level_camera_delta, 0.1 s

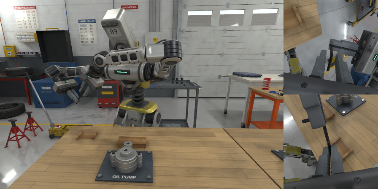R -334 226 765, 67 65 -36, -47 0 -88, 5. L -289 181 747, -58 76 29, -68 -65 35, 20. Base. Camera 404, 0 26 97, 100 1 0

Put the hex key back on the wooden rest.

R500500500500500500495 L511486494500500500500
